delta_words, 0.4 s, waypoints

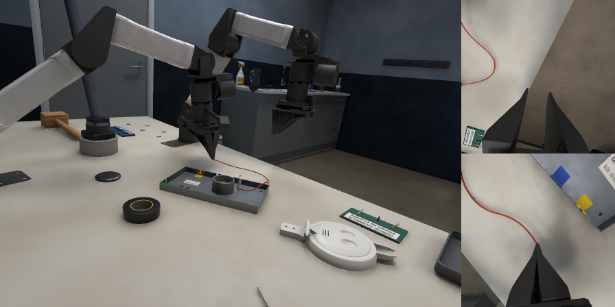R -28 226 699, 11 99 7, -80 13 -58, 0. L 152 153 776, -1 100 -1, 55 1 84, 31. Camera 1061, 3 29 96, 100 -10 0

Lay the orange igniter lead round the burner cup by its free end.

R right 33 up 24 away 1 tipaway 12 cw 2 tipright 13 L tipaway 0 open 1
